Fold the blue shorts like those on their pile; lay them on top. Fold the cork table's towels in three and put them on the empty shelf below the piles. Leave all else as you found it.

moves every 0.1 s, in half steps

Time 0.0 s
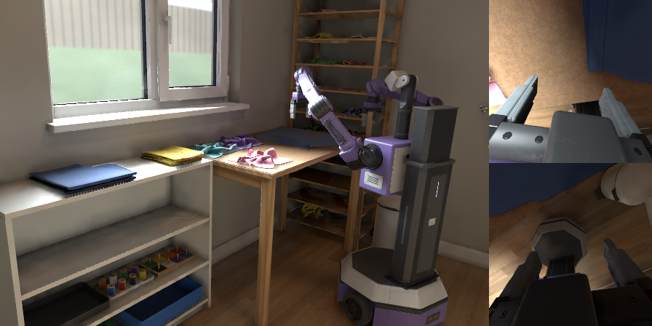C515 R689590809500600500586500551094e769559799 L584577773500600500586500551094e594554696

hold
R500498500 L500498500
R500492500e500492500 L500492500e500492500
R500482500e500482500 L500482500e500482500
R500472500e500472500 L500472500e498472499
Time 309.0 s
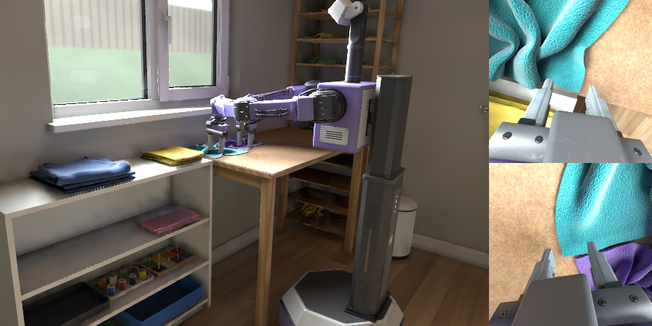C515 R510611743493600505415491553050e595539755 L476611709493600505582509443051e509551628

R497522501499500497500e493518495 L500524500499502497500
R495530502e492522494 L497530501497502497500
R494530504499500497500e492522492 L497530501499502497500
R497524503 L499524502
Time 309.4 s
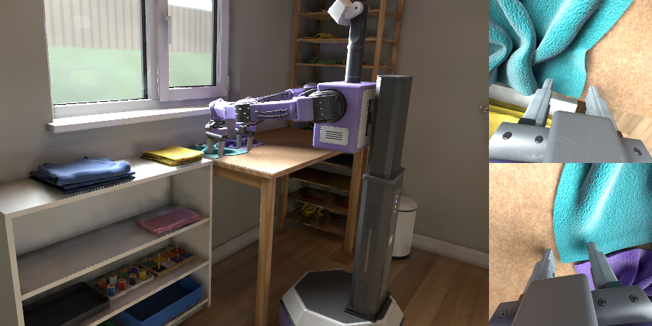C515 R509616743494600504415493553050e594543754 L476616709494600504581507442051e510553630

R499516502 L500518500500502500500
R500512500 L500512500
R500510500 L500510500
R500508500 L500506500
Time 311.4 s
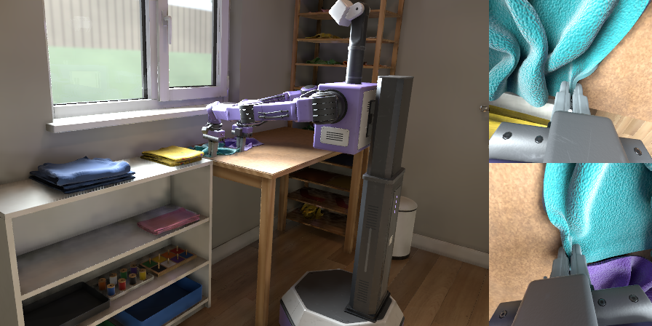C515 R505619745494600503415493552008e590546750 L472619712494600504581507441007e515554637

L494506504
hold
hold
hold
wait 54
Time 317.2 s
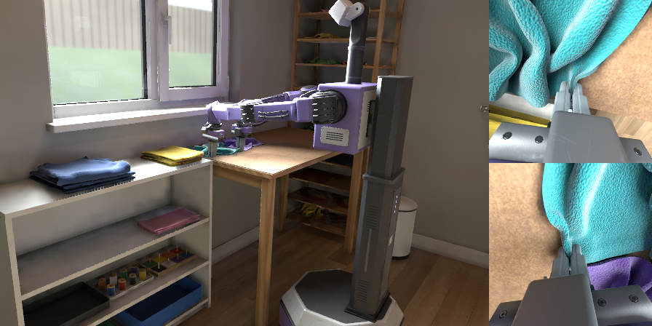C515 R505619745494600503415493552008e590546750 L472619712494600504581507441007e515554638

R493490506502502501500 L501488498502498501500
R490472509503502503500 L504472495503496503500
R487458510504504506500 L508458492504496506500
R490452507504504506500e506480507 L509452489504498506500e477486463
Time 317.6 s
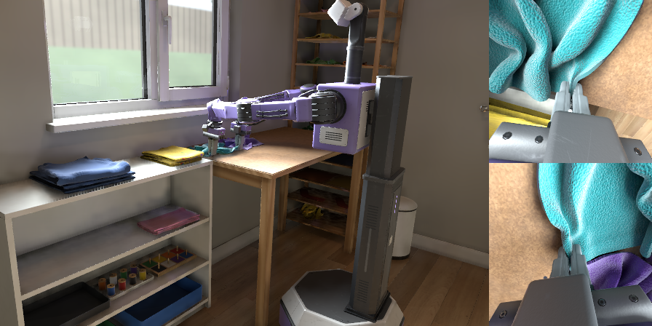C515 R503615747492600505416491553008e590543750 L472615712492600505582509443007e512552633

R493450506504502506500e508480506 L511448490504498506500
R492452508504502506500e504484506 L510452491505498504500
R490454509504502506500 L510454493505498504500
R490450509504502506500 L508452492505498504500
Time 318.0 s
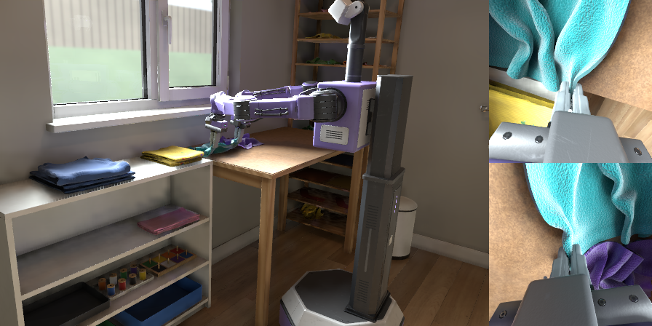C515 R502606748488599507417486554008e591540751 L474605710489599508582514444007e508549627

R492442503506502507500 L505444493504498506500
R495430502506502507500 L499432497503498508500e493470482
R497426501506500507500 L496426498505500509500e492472488
R498424504505500509500 L496424500506500507500e495472491
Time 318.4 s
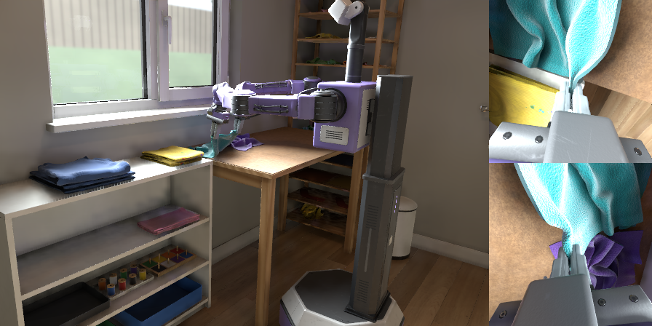C515 R500594749484598511418481555008e592534752 L474594709484598510582519445007e507543623

R497424503505500509500 L494422499506500507500e497468488
R497424503506500507500 L494424499505500509500e499466488
R497424501506500507500 L496426498505500509500e499468488
R497424501506500507500 L496424500505500509500e501466494
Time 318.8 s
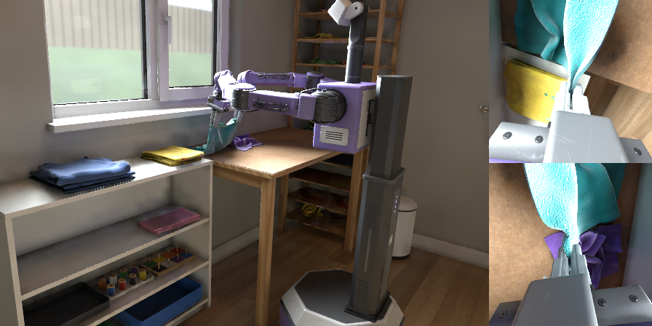C515 R500579749479597514420475554008e595527753 L473580709479597514580525446007e506537621

R497426501505500509500 L494424499506500507500e501470492
R497426503505500509500 L496424500505500509500
R497424503505500509500 L494424499505500509500
R497424503506500507500 L496424498505500509500
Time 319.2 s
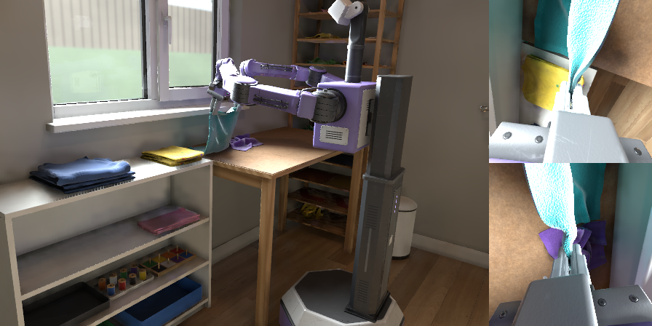C515 R499566750474595517421468553008e596521752 L472565709474595517579531447007e507531620

R496426500506500507500 L495426498506500507500e505474493
R496428500506500507500 L496428498508500508500
R495430498505500509500 L494430499507500510500
R496430500505500509500e502478490 L496430500505500509500
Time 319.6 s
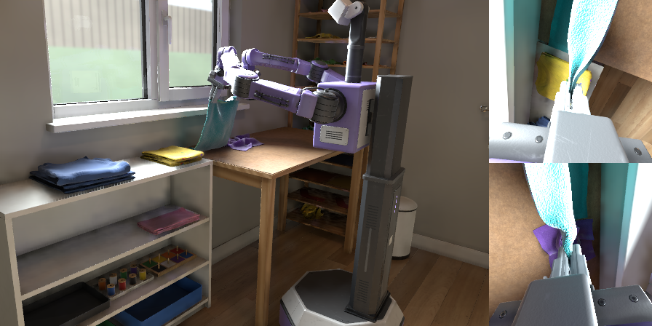C515 R498552750469593521423463552008e597515750 L471552709469593521577537448007e507525620

R496428500506500507500e499480487 L496428500505500509500
R496428500506500507500 L496428500505500509500
R496428498506500507500 L496430498506500507500
R495430496505500509500 L496430498506498507500e512474508
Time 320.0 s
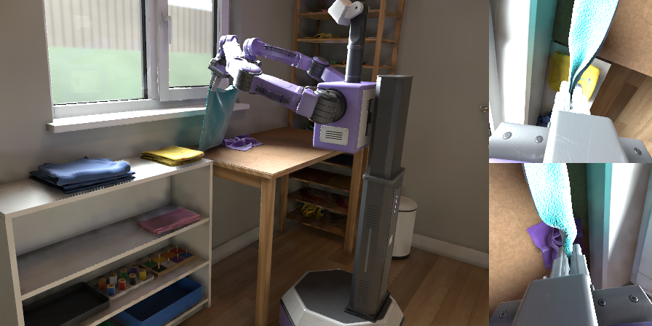C515 R497539750465591524425458550008e597511747 L470539709464590524575543450007e510519620

R496428498507500510500 L496428498505498509500
R496430500507500510500 L496430500505500509500
R496430500506500507500 L496428500505500509500
R496430500506500507500e493482477 L495430498505500509500
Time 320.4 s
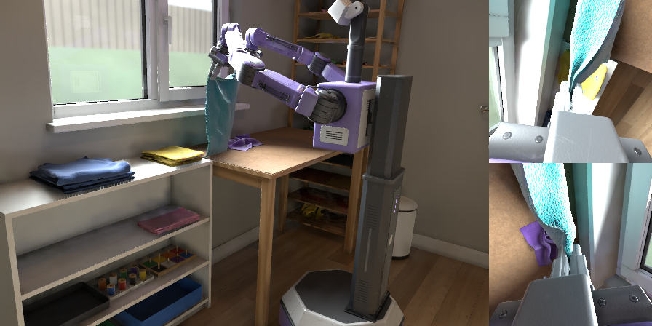C515 R497525750460588527427452549008e597506743 L469525709460588526573548451007e512514622

R495430498506500507500 L496428498507500510500
R496434500506500507500 L496434498506500507500e517478512
R498454499 L497454501505500504500
R500478500501500503500
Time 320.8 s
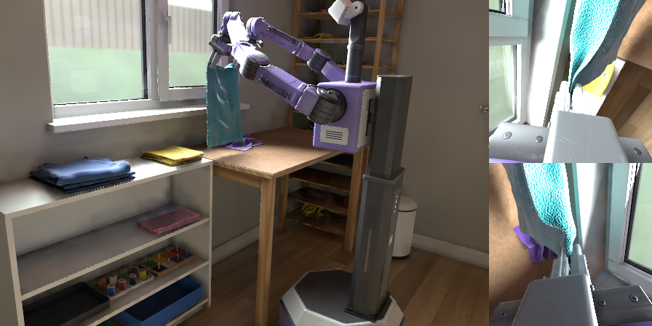C515 R496514749457585529429448547008e596502739 L469513708456585529571552453007e516509624

hold
hold
hold
hold
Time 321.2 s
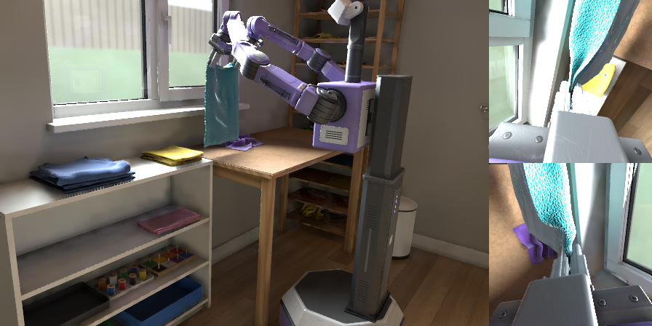C515 R496513750456585529429447547008e596502738 L468513709456585529571553453007e516509624

hold
hold
hold
hold
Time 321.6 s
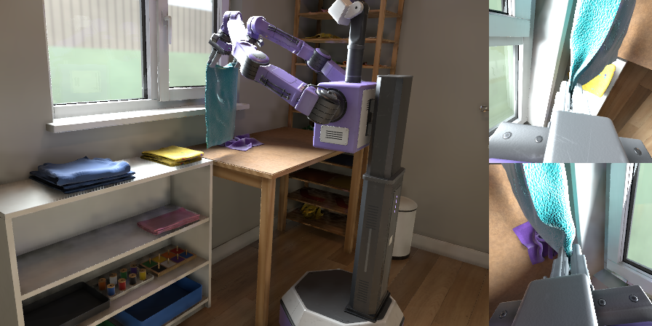C515 R496513749456585529429447547008e596502739 L468513709456585529571553453007e516509624

hold
L501498498
hold
hold
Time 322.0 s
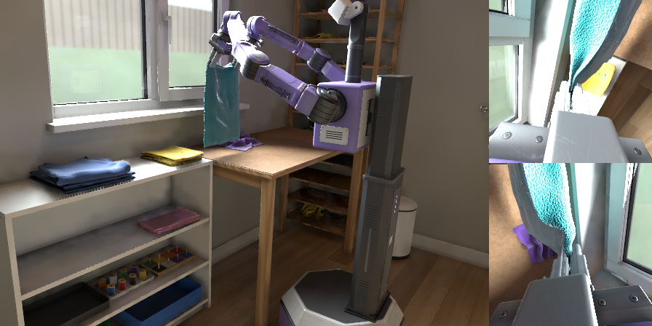C515 R496513749456585529429447547008e596502739 L469513709456585529571553453007e516509624

hold
hold
hold
hold
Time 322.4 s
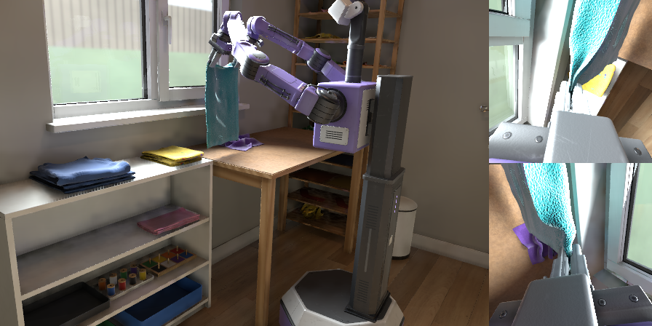C515 R496513749456585529429447547008e596502739 L468513709456585529571553453007e516509624

hold
hold
hold
hold
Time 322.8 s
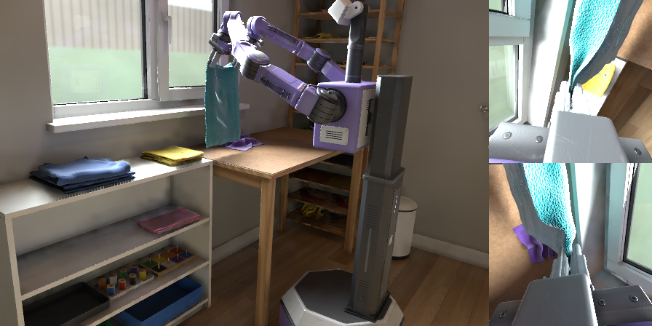C515 R496513749456585529429447547008e596502739 L468513709456585529571553453007e516509624

hold
hold
hold
hold
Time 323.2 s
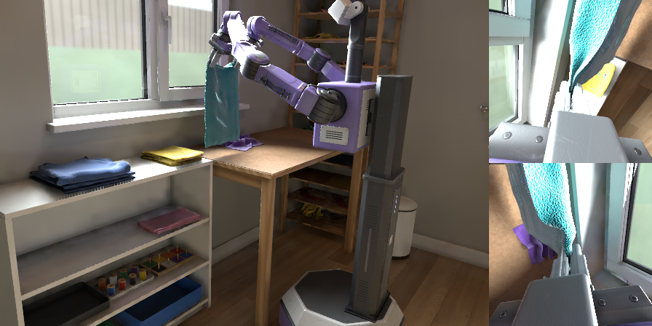C515 R496513749456585529429447547008e596502739 L469513709456585529571553453007e516509624

hold
hold
hold
hold
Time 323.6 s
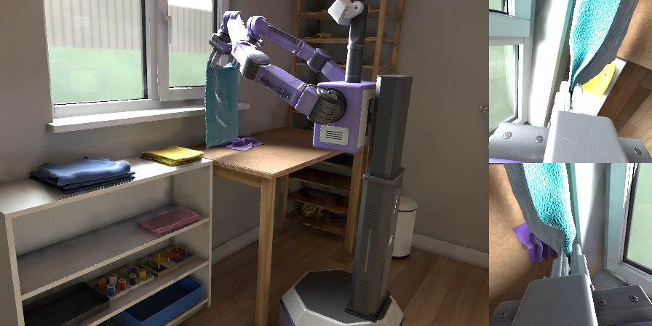C515 R496513749456585529429447547008e596502739 L469513709456585529571553453007e516509624

hold
hold
hold
hold
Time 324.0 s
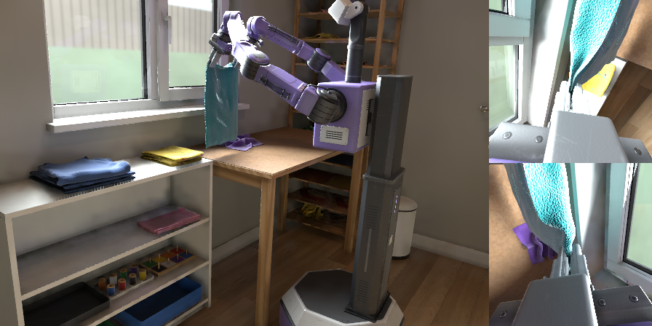C515 R496513749456585529429447547008e596502739 L469513709456585529571553453007e516509624

hold
hold
hold
hold
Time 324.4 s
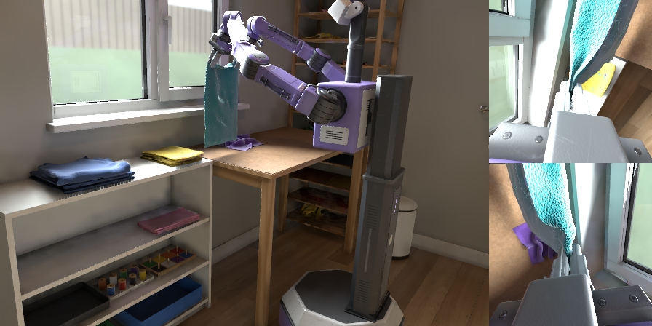C515 R496513749456585529429447547008e596502739 L469513709456585529571553453007e516509624

hold
hold
hold
hold
hold
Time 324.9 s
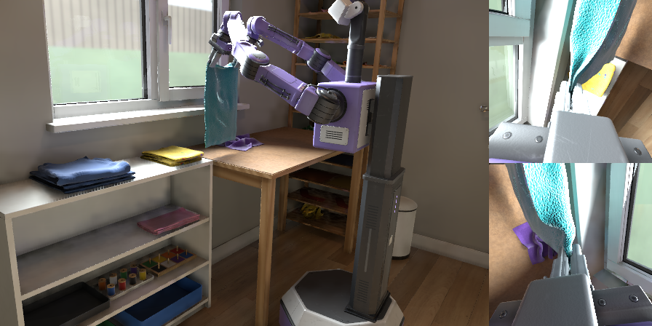C515 R496513749456585529429447547008e596502739 L469513709456585529571553453007e516509624

B497500499
B487500495
B472500489
B457501482
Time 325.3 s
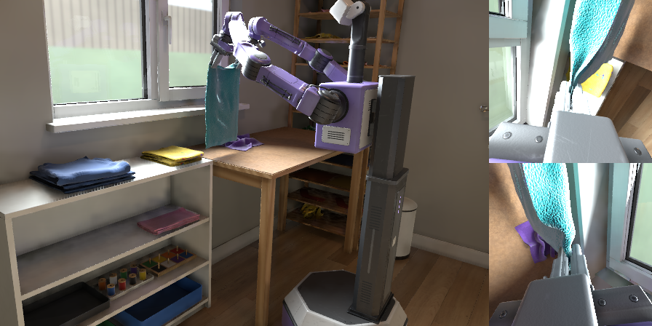C515 R500514749457585530430448548008e601502736 L472514708457585529571552452007e520509623

B448501478
R516490494 L516490494 B447501479
B452501482
B463501485
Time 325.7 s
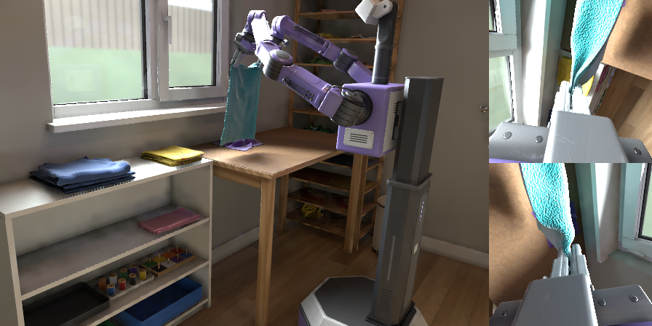C515 R528512742458585533434447552008e625502725 L498512704458585533567553448007e537509617

R487508505 B479500492
hold
hold
hold
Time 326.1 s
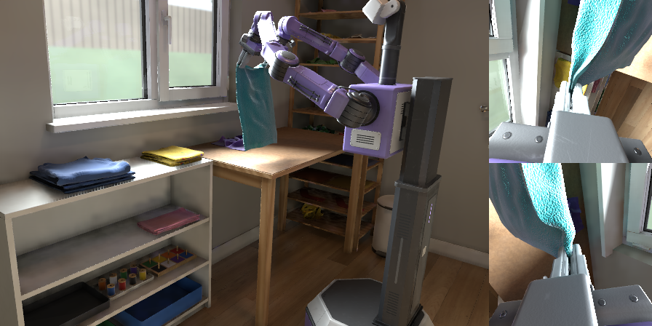C515 R532513741459585533434447553008e631502722 L501513703459585533566553447007e541509615

hold
hold
hold
hold
